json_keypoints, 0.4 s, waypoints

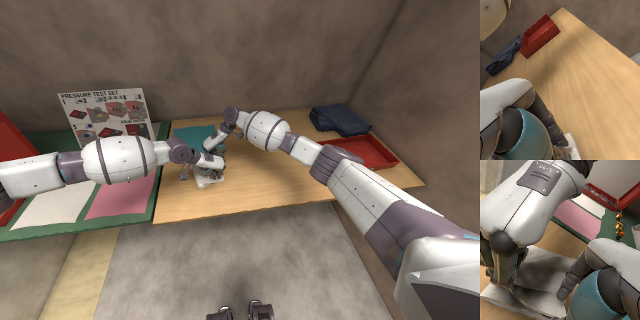R 713 56 46, -9 1 -100, -16 99 3, 15, tips 22 33 153, 23 83 155, 9 54 93. L 612 49 38, 10 -2 -100, -16 99 -4, 0, tips 22 -44 154, 25 -65 155, 9 -56 78. Base. Camera 154 -9 699, 64 -7 -77, -12 -99 0
{"right": {"points": [723.4, 54.0, 165.3, 715.5, 38.7, 45.3, 709.9, 72.8, 46.3], "thumb": [21.6, 33.4, 153.5], "index": [22.8, 82.6, 154.6], "middle": [8.6, 54.0, 92.9]}, "left": {"points": [600.8, 52.1, 157.6, 610.9, 59.1, 37.8, 614.0, 39.4, 38.6], "thumb": [21.8, -44.4, 154.1], "index": [25.5, -65.4, 155.3], "middle": [8.8, -56.1, 78.4]}, "base": [0.0, 0.0, 0.000]}

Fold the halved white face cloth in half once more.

{"right": {"points": [723.1, 55.2, 180.0, 715.1, 40.9, 59.8, 709.8, 75.2, 61.1], "thumb": [21.5, 33.6, 153.4], "index": [22.4, 82.8, 154.5], "middle": [8.8, 53.9, 93.3]}, "left": {"points": [600.6, 52.0, 157.5, 610.7, 59.0, 37.8, 613.8, 39.2, 38.5], "thumb": [22.9, -62.7, 148.4], "index": [27.9, -48.6, 149.4], "middle": [8.8, -56.2, 78.3]}, "base": [0.1, 0.0, 0.000]}
